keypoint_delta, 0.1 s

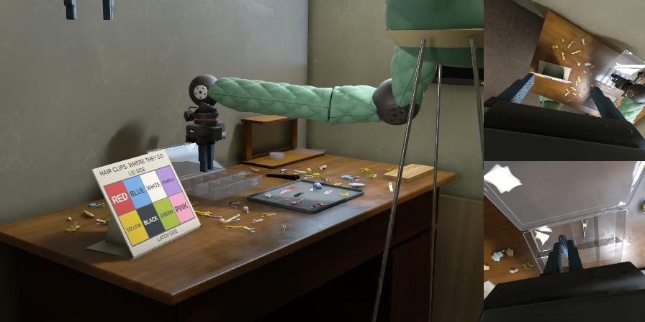R -98 385 1772, 0 100 0, 64 0 77, 13. L -328 -20 1470, 0 100 0, 46 0 89, 110. Base. Camera 450, 0 20 98, 100 0 0

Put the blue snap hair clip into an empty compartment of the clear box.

R498508501502500504496500497 L501499500 B500500500
